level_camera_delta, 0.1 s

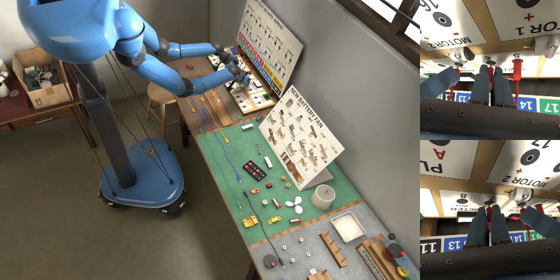R 220 1282 1403, 42 76 50, -76 0 64, 10. L 189 1282 1477, 65 76 -7, 11 0 99, 10. Base. Camera 1339, 0 80 61, 100 0 0

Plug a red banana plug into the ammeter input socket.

R499508499499500501490 L499509500500500502490 B500500500
